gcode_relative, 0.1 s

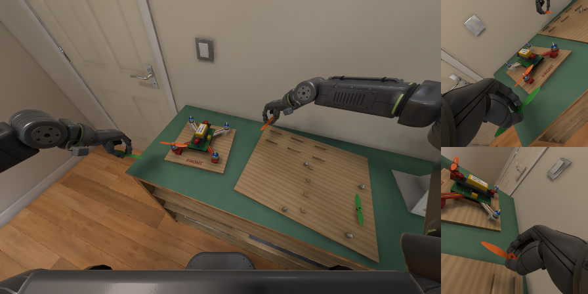R 614 -204 156, -1 -1 -100, 79 62 -1, 9, tips 13 28 104, 20 48 105, 5 51 105, -8 36 47, -18 35 43. L 433 323 172, -5 -5 -100, -90 44 3, 9, tips 12 -28 104, 20 -49 106, 5 -51 105, -9 -36 47, -18 -35 43. Base. Head 0 50. Camera 131 0 565, 64 0 -77, 0 -100 0

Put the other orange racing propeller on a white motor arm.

T1 G91 G1 X7.0 Y18.9 Z0.5 A0.0 B0.2 C-6.7 S0.0
T2 G91 G1 X0.0 Y0.0 Z0.0 A0.0 B0.0 C0.0 S0.0
